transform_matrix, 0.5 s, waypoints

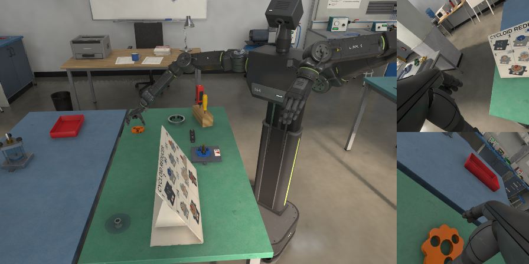R 417 -703 48, 0 0 -100, 61 -80 0, 81, tips 13 -10 103, 20 89 104, 5 90 105, -8 34 55, -18 34 49. L 472 245 457, 0 0 -100, -100 0 0, 81, tips 13 10 103, 18 -89 104, 3 -90 105, -11 -90 102, -24 -88 86. Base. Camera 1252 539 854, -64 -57 -51, -66 75 0
right matrix: 0.795 0.606 -0.003 0.417 0.606 -0.795 -0.001 -0.703 -0.003 -0.001 -1.000 0.048; gripper: 0.081; thumb: 0.013 -0.010 0.103; index: 0.020 0.089 0.104; middle: 0.005 0.090 0.105; ring: -0.008 0.034 0.055; little: -0.018 0.034 0.049
left matrix: 0.001 -1.000 -0.002 0.472 -1.000 -0.001 0.001 0.245 -0.001 0.002 -1.000 0.457; gripper: 0.081; thumb: 0.013 0.010 0.103; index: 0.018 -0.089 0.104; middle: 0.003 -0.090 0.105; ring: -0.011 -0.090 0.102; little: -0.024 -0.088 0.086
base: 0.000 0.000 0.000

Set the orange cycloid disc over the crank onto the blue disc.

right matrix: 0.800 0.599 0.005 0.414 0.599 -0.800 0.000 -0.700 0.004 0.003 -1.000 0.014; thumb: 0.013 -0.010 0.104
left matrix: 0.001 -1.000 -0.001 0.472 -1.000 -0.001 -0.001 0.246 0.001 0.001 -1.000 0.457
